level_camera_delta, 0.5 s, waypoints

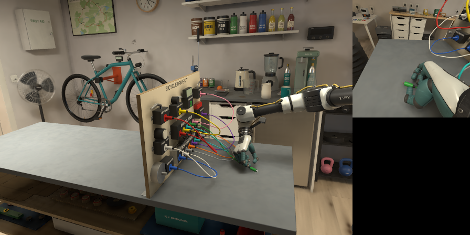R 308 539 994, 33 87 -37, -75 0 -66, 12, tips 18 27 107, 18 66 108, 6 44 74, -10 40 66, -21 39 59. Base. Camera 560, -2 29 96, 100 5 0

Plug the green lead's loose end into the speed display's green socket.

R499526499501500501499t500500500i500500500m500500500r500500499l500500500 B500500500
